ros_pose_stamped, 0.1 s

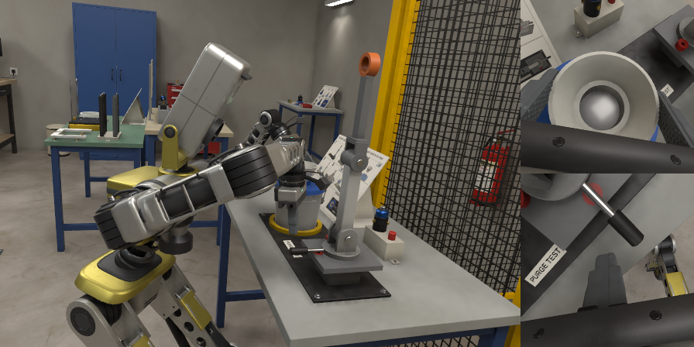R 328 96 131, 12 0 -99, 4 -100 0, 0. L 264 413 218, 71 -18 -67, -25 -97 0, 102. Base. Camera 552 -816 538, -33 91 -27, 93 36 8
right_pose: {position: {x: 0.3276, y: 0.0960, z: 0.1315}, orientation: {x: 0.998, y: 0.018, z: 0.061, w: 0.000}}
right_gripper: {position: 0.0000}
left_pose: {position: {x: 0.2636, y: 0.4128, z: 0.2179}, orientation: {x: 0.908, y: -0.113, z: 0.400, w: 0.051}}
left_gripper: {position: 0.1021}
base: {forward: 0.0000, left: 0.0000, turn_left: 0.000}

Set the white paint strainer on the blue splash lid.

right_pose: {position: {x: 0.3275, y: 0.0959, z: 0.1314}, orientation: {x: 0.998, y: 0.018, z: 0.061, w: 0.000}}
left_pose: {position: {x: 0.2636, y: 0.4128, z: 0.2059}, orientation: {x: 0.908, y: -0.113, z: 0.400, w: 0.051}}
left_gripper: {position: 0.0922}
base: {forward: -0.0002, left: 0.0000, turn_left: 0.000}
